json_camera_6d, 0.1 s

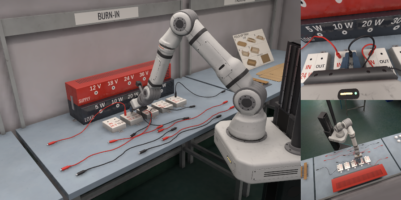R -95 48 1559, -46 37 81, 78 -27 57, 11. Base. Camera 708, -4 -92 -39
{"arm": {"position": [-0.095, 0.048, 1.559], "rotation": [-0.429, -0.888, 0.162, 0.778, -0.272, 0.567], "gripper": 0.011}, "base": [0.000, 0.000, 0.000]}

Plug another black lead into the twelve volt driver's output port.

{"arm": {"position": [-0.094, 0.055, 1.562], "rotation": [-0.428, -0.889, 0.162, 0.777, -0.271, 0.568], "gripper": 0.000}, "base": [0.000, 0.000, 0.000]}
